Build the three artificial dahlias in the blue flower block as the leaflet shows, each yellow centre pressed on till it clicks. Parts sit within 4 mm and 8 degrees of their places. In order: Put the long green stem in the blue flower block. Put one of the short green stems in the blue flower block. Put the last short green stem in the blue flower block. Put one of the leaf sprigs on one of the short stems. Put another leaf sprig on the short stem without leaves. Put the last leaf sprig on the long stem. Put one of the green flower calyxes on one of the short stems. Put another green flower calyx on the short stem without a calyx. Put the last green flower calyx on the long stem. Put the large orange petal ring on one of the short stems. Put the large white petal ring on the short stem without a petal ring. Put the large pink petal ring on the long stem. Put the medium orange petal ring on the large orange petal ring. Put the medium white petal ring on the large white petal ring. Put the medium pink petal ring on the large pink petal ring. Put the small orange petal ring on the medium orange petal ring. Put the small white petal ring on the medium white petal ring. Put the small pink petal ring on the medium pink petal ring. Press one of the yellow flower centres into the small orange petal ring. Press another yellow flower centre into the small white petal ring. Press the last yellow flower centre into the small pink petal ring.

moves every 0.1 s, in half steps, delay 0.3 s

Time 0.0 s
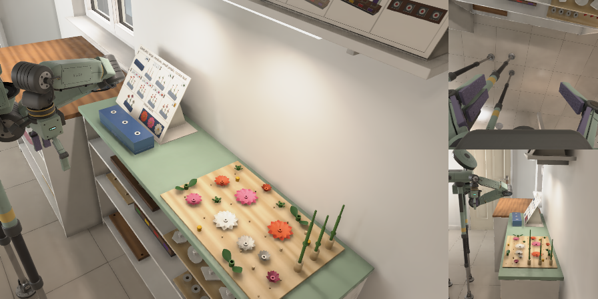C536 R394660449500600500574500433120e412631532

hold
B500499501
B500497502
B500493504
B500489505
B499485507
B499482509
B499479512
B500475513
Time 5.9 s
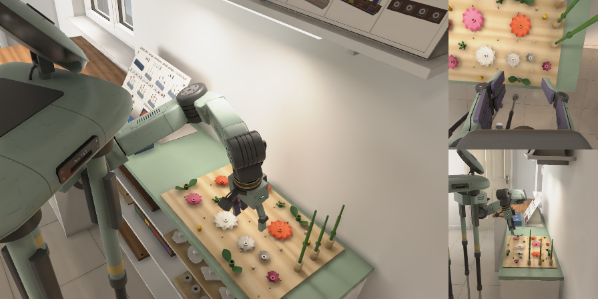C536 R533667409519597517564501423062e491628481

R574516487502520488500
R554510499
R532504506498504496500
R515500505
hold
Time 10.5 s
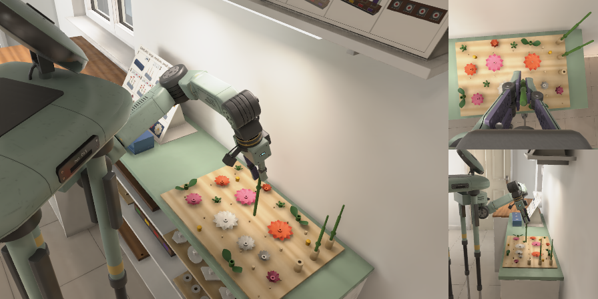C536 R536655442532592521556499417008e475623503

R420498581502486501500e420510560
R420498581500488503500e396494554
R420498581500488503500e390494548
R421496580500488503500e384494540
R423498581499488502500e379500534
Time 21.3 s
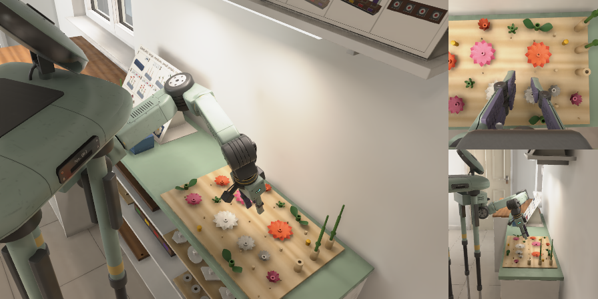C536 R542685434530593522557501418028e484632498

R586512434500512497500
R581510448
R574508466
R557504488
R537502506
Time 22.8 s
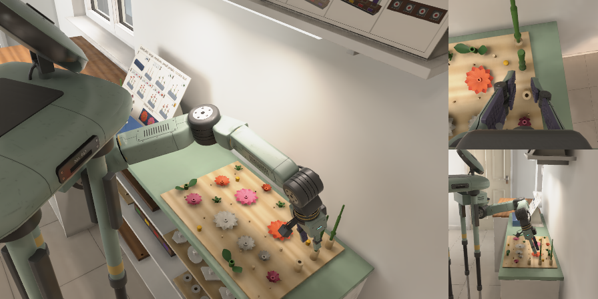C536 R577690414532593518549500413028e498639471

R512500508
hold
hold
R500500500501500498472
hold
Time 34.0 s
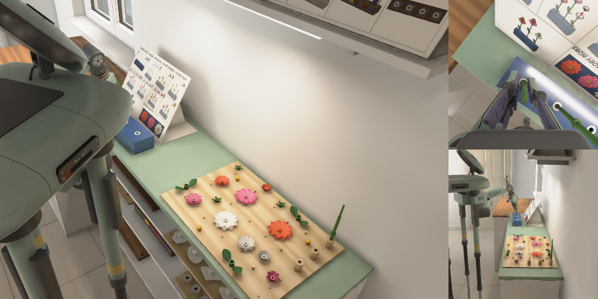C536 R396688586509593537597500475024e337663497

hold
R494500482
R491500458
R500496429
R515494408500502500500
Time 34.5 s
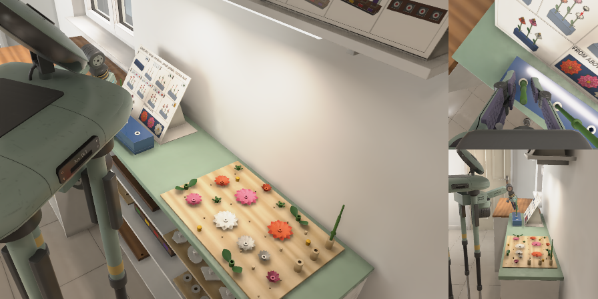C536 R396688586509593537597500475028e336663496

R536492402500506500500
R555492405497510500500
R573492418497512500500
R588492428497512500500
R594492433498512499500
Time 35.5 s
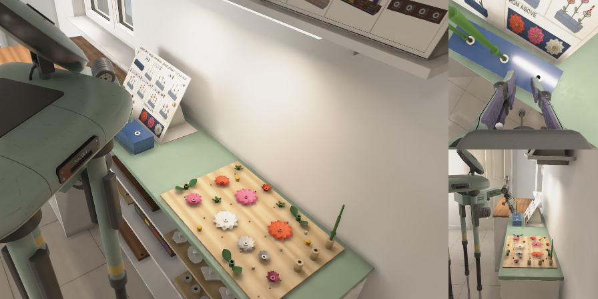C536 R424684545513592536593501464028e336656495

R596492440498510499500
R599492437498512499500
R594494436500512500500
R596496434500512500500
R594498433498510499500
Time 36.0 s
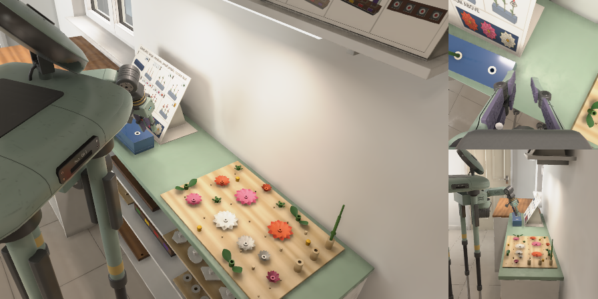C536 R449682529517593534589500455028e353643513

R594500430498510499500e612456551
R591500430498510499500e625482554
R589500429500512497500e630494548
R587502429500512497500e637506540
R589504426498510499500e641496526
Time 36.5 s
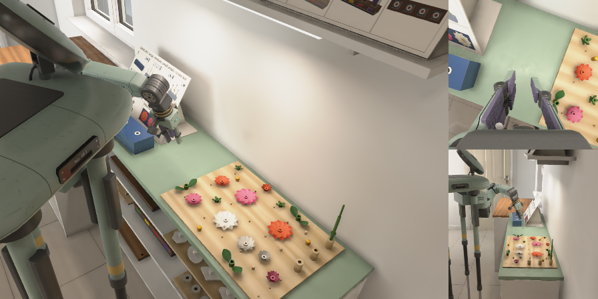C536 R475682511519593532584501446028e384631528

R588504428500510500500e641500513
R588502428500512500500e639508503
R585504428498512499500e627502487
R586504427498510499500e617488474
R585504428500510497500e612490464
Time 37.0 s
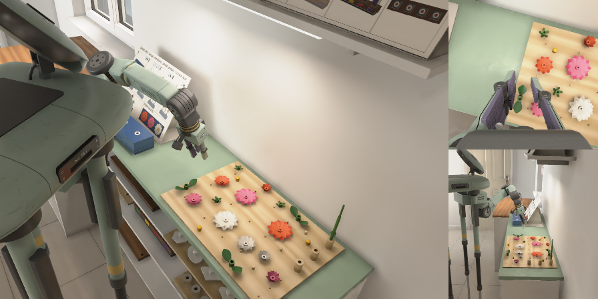C536 R498683491522593530579501438028e422631534

R586504427500510497500e618520467
R586506427498512499500e613528463
R586508427498512499500e601514452
R586508427500510497500e592502442
R586508427500510497500e585502438
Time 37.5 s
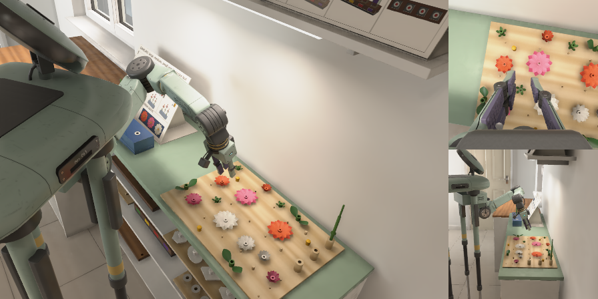C536 R522684471525593527573500431028e454632525

R588508428500512497500e579508436
R589508429500512500500e576512433
R589510429500510500500
R587510429500510497500
R585510428500512497500
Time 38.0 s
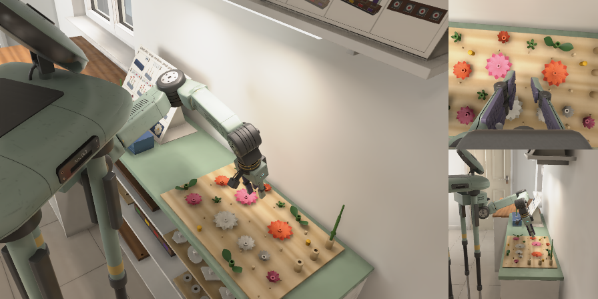C536 R545686451528593525566501425028e477634507

R588508428500512497500
R588506431500510497500
R588506433500510497500
R584506448
R577504466
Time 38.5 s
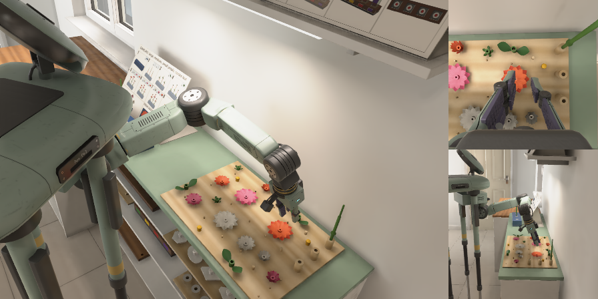C536 R569689432529593522558501419028e494638484

R559500490
R537500506
R519500511
R505500504498502499500
hold
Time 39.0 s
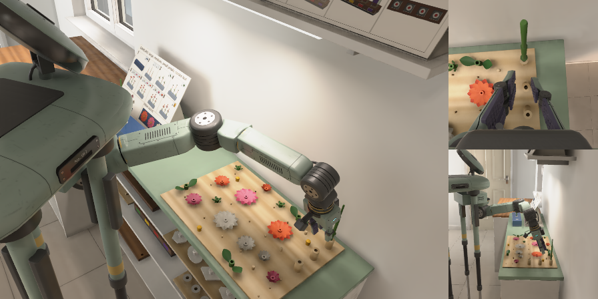C536 R587690421530593522556501417028e500642466

hold
R509498511
R520498517
R530500523
R535502524
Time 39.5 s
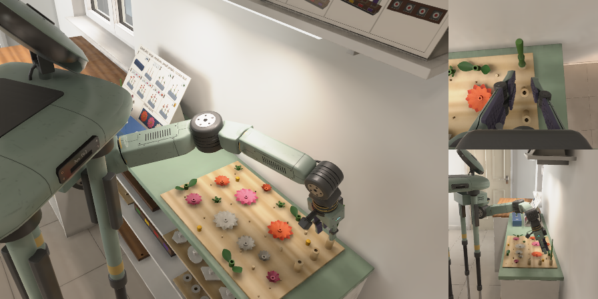C536 R589690422531593521555500416028e500642467

R530500520
R521500515
R510500506
hold
hold
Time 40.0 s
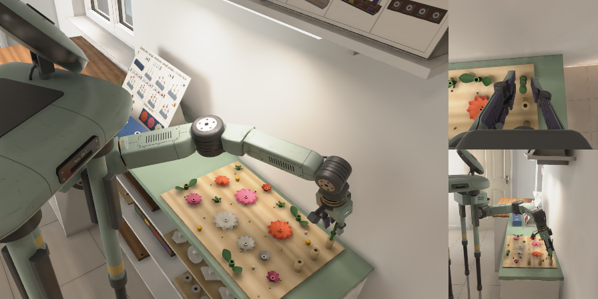C536 R596689428531593520555500417028e501643463

R500500503501500498472
hold
R500500500
hold
hold
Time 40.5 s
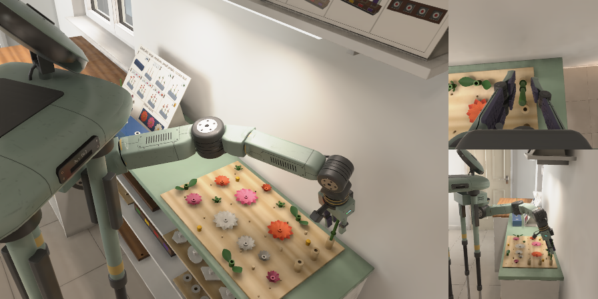C536 R597690429531593521555500416028e501644463

hold
hold
hold
hold
hold
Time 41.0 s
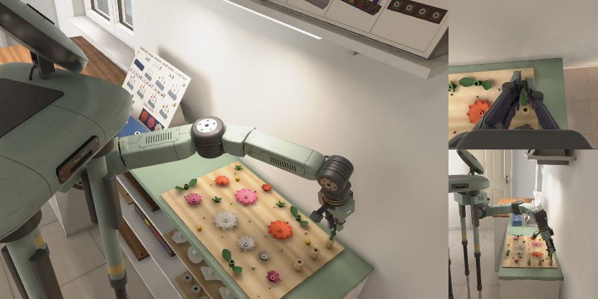C536 R597690429531593521555500416008e501644463

R500482500
R500460500
R496438502
R489428507
R465438525500498500500
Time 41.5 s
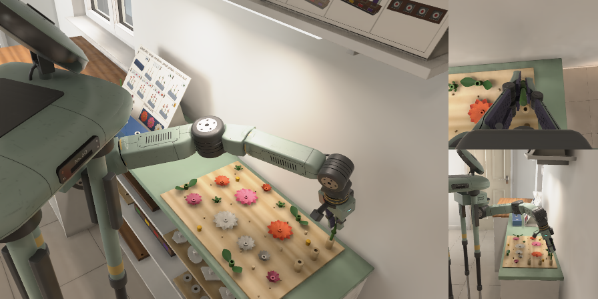C536 R597686429531593521555500416007e501642462

R438456545500496500500
R421476559500494500500
R414486563499492502500e457482608
R410494565497492503500e451486603
R410498565499492504500e446486594
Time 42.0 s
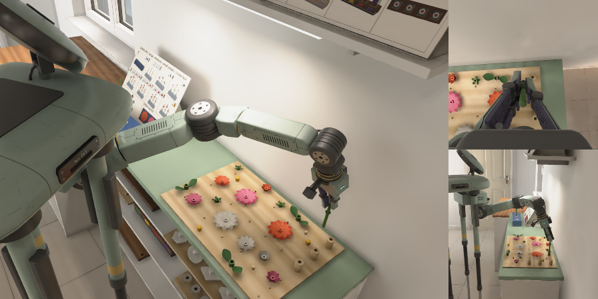C536 R586672437532592522557500418007e495632476

R407498565500492503500
R409498564500492503500
R411498564500492503500
R410498565500492503500
R411498564500492503500
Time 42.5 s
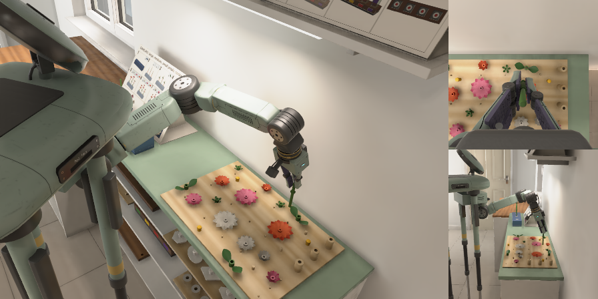C536 R562670454531592524562499422007e479628502

R413498565499492502500
R413498565499492502500
R411498564500492503500e419508555
R410498562500492503500
R410498565500490503500
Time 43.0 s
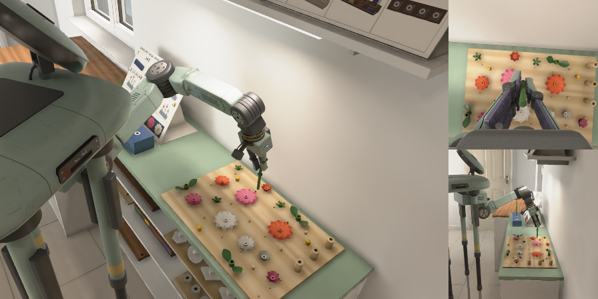C536 R538669471529592525567499426007e458627520

R410498565500490503500
R410498565500492503500
R411498564499492502500
R409498564499492502500
R410498562499492502500
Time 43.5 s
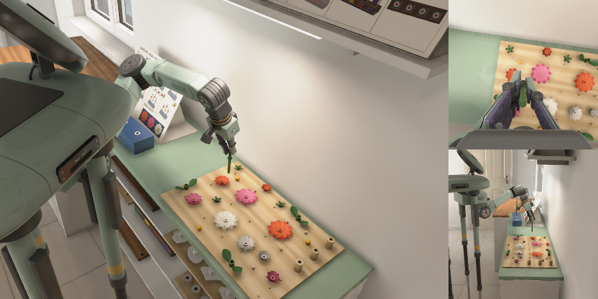C536 R516669487527592528572500431007e438629530

R409498564502492501500e377510503
R410498565502492501500e375508493
R409496564500492503500e371506482
R413498562499492502500e374508472
R413498562499492502500e383520468
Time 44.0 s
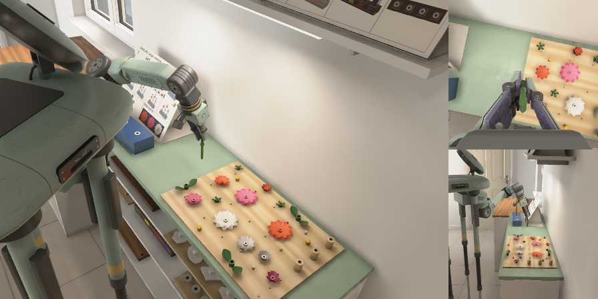C536 R490668506525592530577500437007e401635535

R410496562500492500500e381516454
R409496564502492501500e388520449
R413496562502494501500e399516443
R411498564500492500500e406514435
R413498562500492500500e423524442
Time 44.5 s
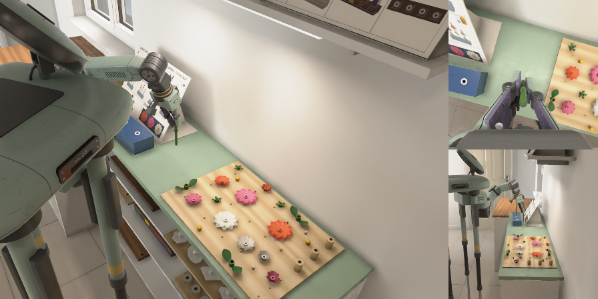C536 R466667522522592531581500442008e369639524

R413498562502492501500e434534448
R411502564500492503500e435514437
R413506562500492503500e444512439
R423514553502494501500e453524450
R440524543e468536467
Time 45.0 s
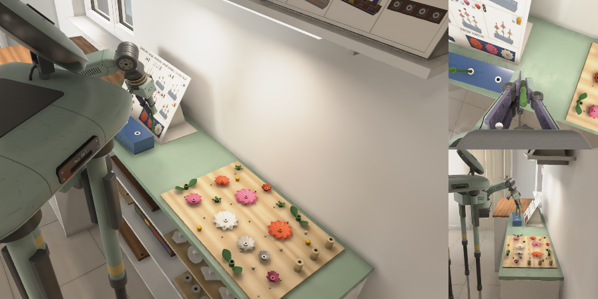C536 R445667538520592532585500447008e351645512

R464526527
R487524510
R499514502
hold
hold
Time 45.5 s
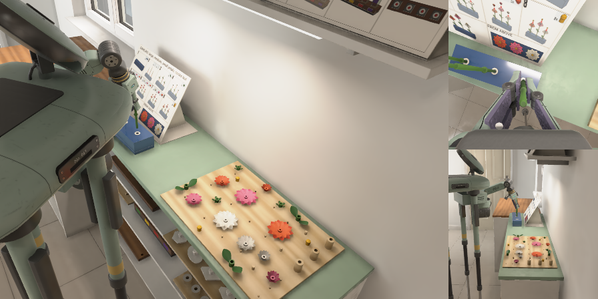C536 R429672549519593533586500450008e340653500

R501500498
R501502496
R501506496
R500508497
R501510498
R500510500
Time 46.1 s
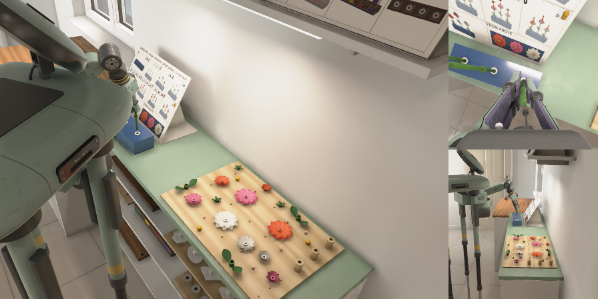C536 R429673548519592533586501450008e340653500

R500510500
R500512500
R500512500
R500512500
R500512500
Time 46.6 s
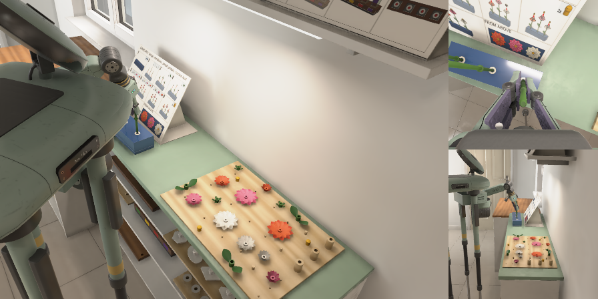C536 R429676548519593533586501450008e339654500

R500512500
R500510500
R500510500
R500510500
R500512500
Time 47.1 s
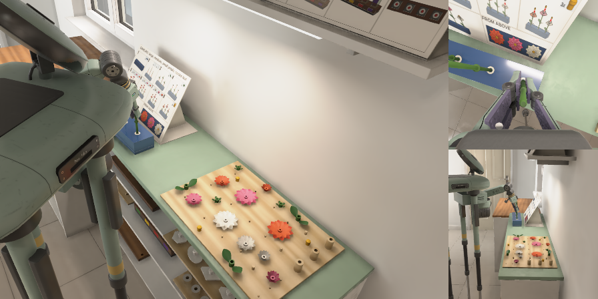C536 R429679548519593533586501450008e339657499

R500512500
R498510499
R498510499
R500512500
R500512500
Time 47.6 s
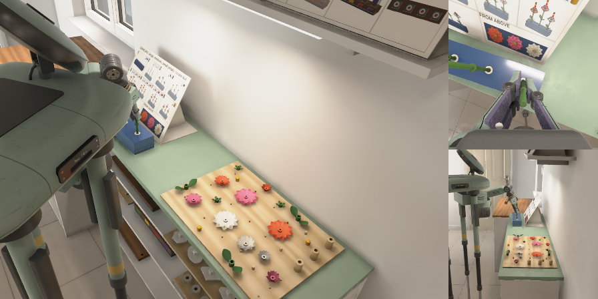C536 R429682548519593533586501450008e338658499

R500510500
R500510500
R500512500
R500512500
R500510500
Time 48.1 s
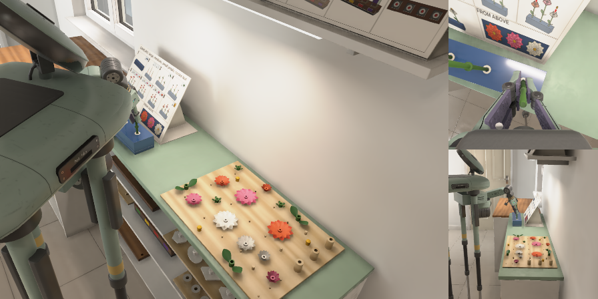C536 R429685548519592533586501450008e338660498

R500510500
hold
hold
hold
R500500500500500500520
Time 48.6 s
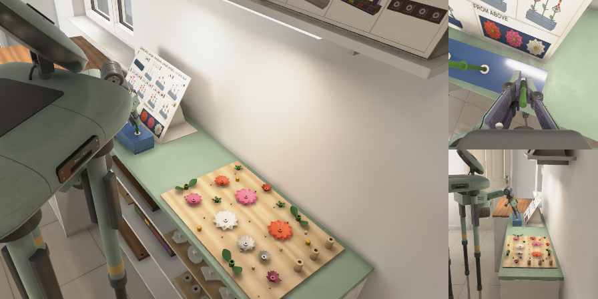C536 R429688548519592533586501450008e338662498

hold
hold
hold
hold
hold
hold
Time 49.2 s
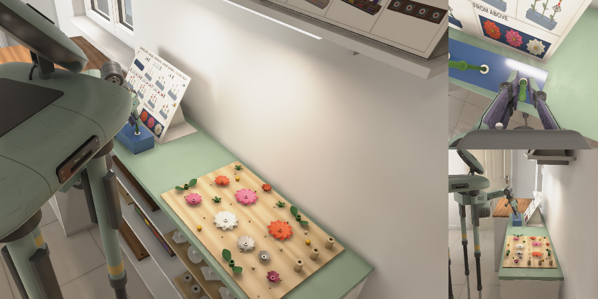C536 R429688548519592533586501450020e338662498

hold
hold
hold
hold
hold
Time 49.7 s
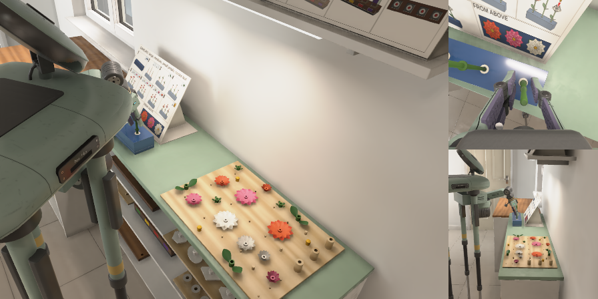C536 R429688548519592533586501450028e338662498

R492500485
R485500466
R488492443497496500500
R503484429493490502500
R529474423489484507500
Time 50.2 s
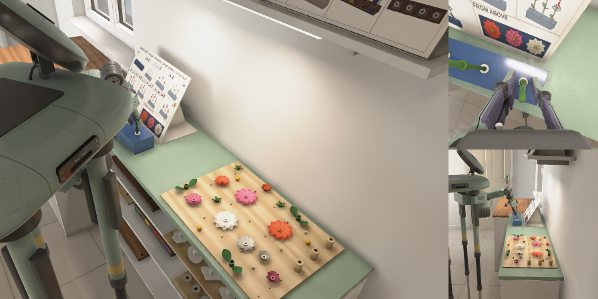C536 R428688546519593533586501450028e336662495

R553470422486478507505
R569470419484476507500
R572476419482476506500
R573482415483476504497
R570488412483478504500
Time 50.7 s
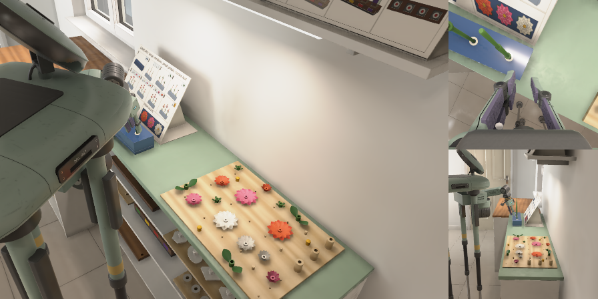C536 R434682526511595528592501462031e343645502

R565494411485478503500e591446554
R565496408483478501500e603472567
R564500410484480500500e612496575
R565502408484480500500e622498567
R568506408484480500500e631504559
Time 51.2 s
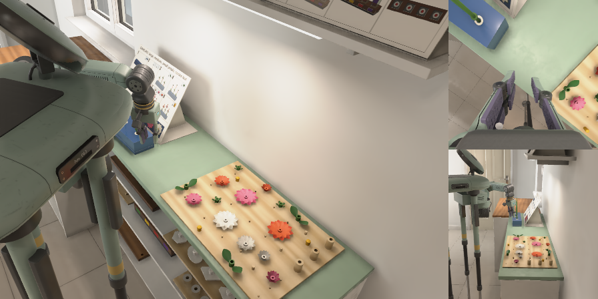C536 R452679503502599516598501482030e367627517

R568506408484480500500e639516556
R567506410484480500500e641526547
R568508408483480499500e640524530
R567510410484480497500e627520514
R564510410487480497500e627524506
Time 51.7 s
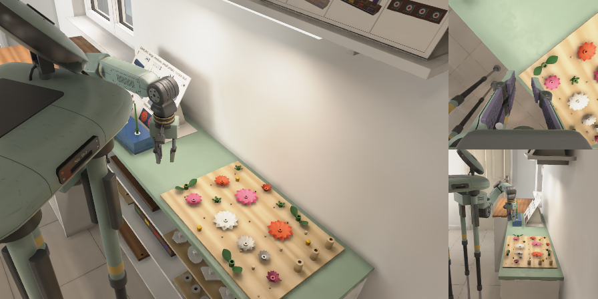C536 R470680479499600503600501501030e402628532

R564512410485480495500e614514492
R568514411484480497500e607514486
R569516409484478497500e606518480
R567518410484478494500e594512473
R564518413485480493500e581500467
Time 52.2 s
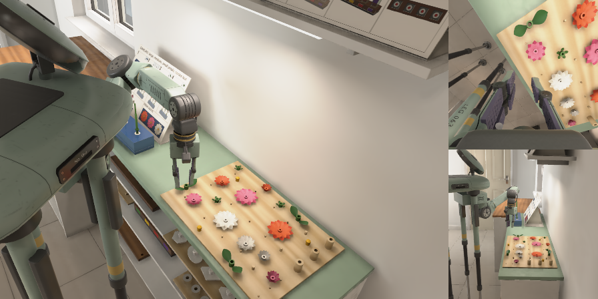C536 R487683455501600491598501519030e435632532

R564520413485480493500e578500461
R568524411485478493500e586524461
R568526411487478491500e585530459
R566528414487478491500
R564532416487480491500
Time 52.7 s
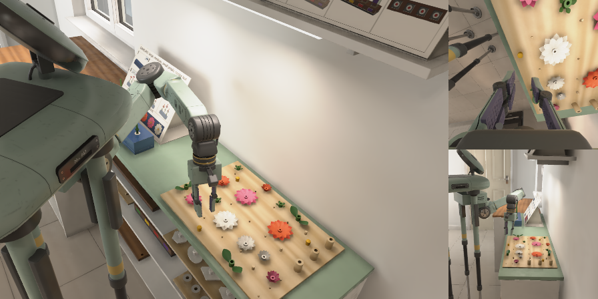C536 R505688431508597479593501538030e460635523

R555540429490486494500
R544546448494492495500
R525540471
R509528489
hold
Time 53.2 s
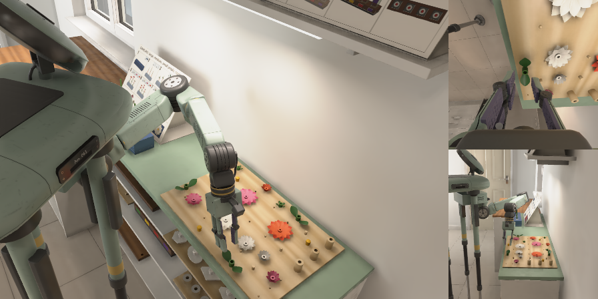C536 R520697410516595472585501552030e477638510

R502504501
hold
hold
R500512500
R500522500
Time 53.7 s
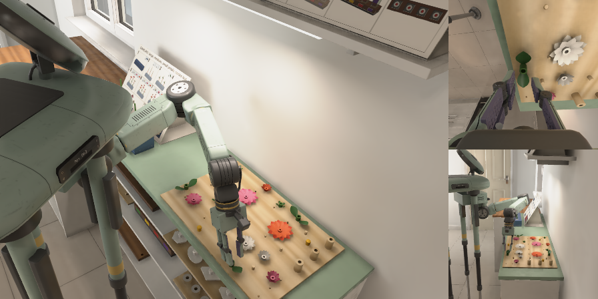C536 R523702408518594471585500553030e478640510

R500526500
R500524500
R500518500
R500510500
hold
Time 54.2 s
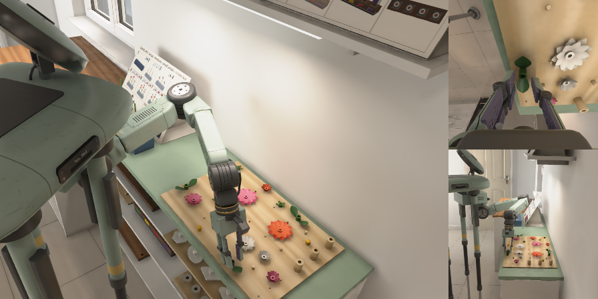C536 R523707408518594471585500553030e479642510

hold
R500500500500500500470
hold
hold
hold
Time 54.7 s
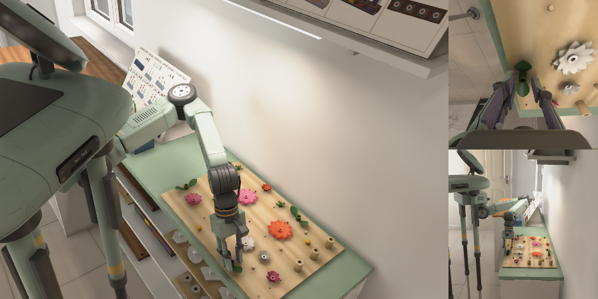C536 R523708408518594471585500553028e479642510

hold
hold
hold
hold
R500482500
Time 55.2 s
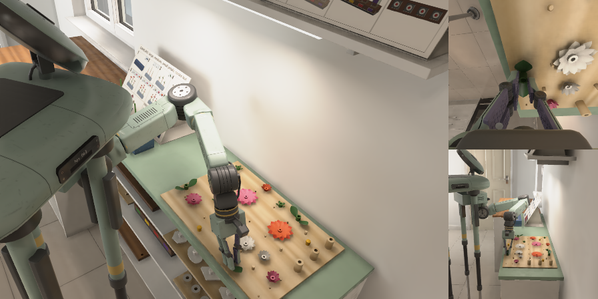C536 R523708408518594471585500553015e479642510

R497462503
R489444517500496500500
R480436533500490500500
R469442552500480500500
R461454564500470500500e434476543
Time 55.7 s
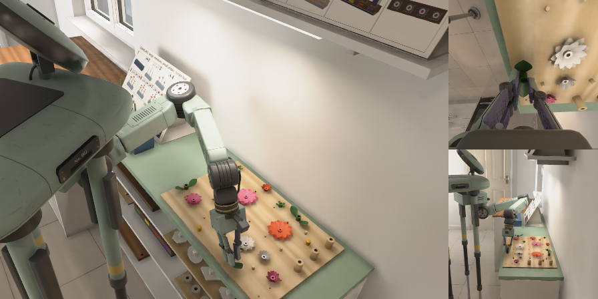C536 R522701409519594471584500554015e476639511

R456460570500464503500e436502550
R453464576500462503500e430506551
R452466578502462501500e420492545
R449466578502462501500
R448466579502462501500
